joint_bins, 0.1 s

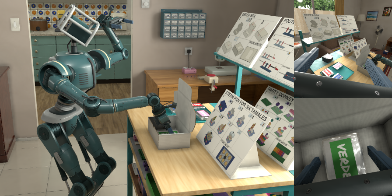R joints 71 16 -65 59 -118 68 2, 669 -75 36, 39 26 -88, 58 -81 1, 110. L joints 38 87 67 126 -70 101 24, 186 353 530, 98 -20 -8, -21 -96 -20, 110. Torso joints 362. Base. Camera 1185 -1590 739, -38 87 -31, 92 40 2

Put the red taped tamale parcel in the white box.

132 131 129 134 130 134 131 255 124 117 124 133 116 131 127 255 128 128 128 128
